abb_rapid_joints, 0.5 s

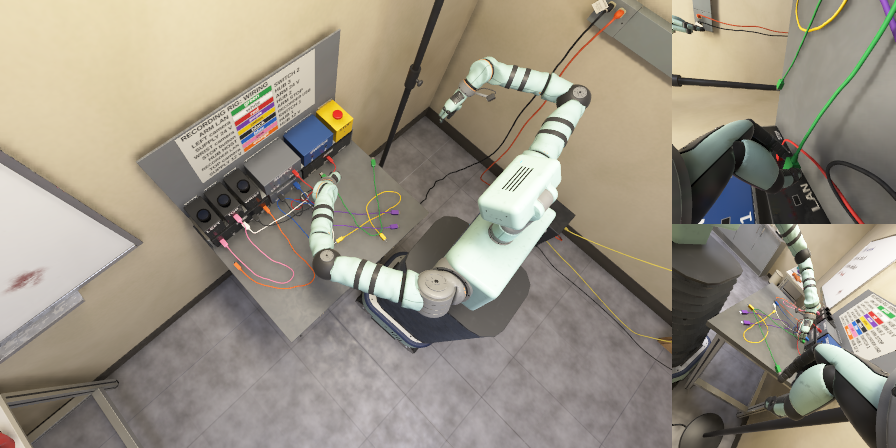R joints 74 106 -73 107 -61 74 91, 399 -368 236, 0 0 -100, 27 96 0, 13, tips 12 21 105, 13 57 105, 5 36 62. L joints 75 43 -82 79 100 -25 -57, 606 54 63, 58 -6 -81, 9 100 0, 5, tips 14 -27 104, 14 -50 105, 6 -38 53. Torso joints 264. Base. Camera 198 557 1304, 19 -29 -94, -74 -67 6
T_ROB_R: MoveAbsJ [73.6,106.1,-72.5,106.9,-61.2,73.7,90.9], vmax, fine, tool0;
T_ROB_R: g_MoveTo 12.8;
T_ROB_R: Set_thumb [12.1,21.4,104.6];
T_ROB_R: Set_index [12.8,57.2,105.4];
T_ROB_R: Set_middle [5.4,36.3,62.4];
T_ROB_L: MoveAbsJ [75.2,42.8,-82.4,78.7,99.7,-25.2,-57.2], vmax, fine, tool0;
T_ROB_L: g_MoveTo 4.9;
T_ROB_L: Set_thumb [13.6,-26.6,103.8];
T_ROB_L: Set_index [13.7,-50.4,105.4];
T_ROB_L: Set_middle [5.7,-37.9,52.7];
Set_torso [264.3];
Set_base [0.0,0.0,0.0];

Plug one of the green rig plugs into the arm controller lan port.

T_ROB_R: g_MoveTo 13.0;
T_ROB_R: Set_thumb [12.2,21.1,104.7];
T_ROB_R: Set_index [12.7,57.7,105.4];
T_ROB_R: Set_middle [5.4,36.6,62.2];
T_ROB_L: MoveAbsJ [71.8,38.5,-78.4,70.0,106.6,-28.3,-67.3], vmax, fine, tool0;
T_ROB_L: g_MoveTo 0.0;
T_ROB_L: Set_thumb [14.6,-37.6,99.8];
T_ROB_L: Set_index [14.7,-39.4,101.4];
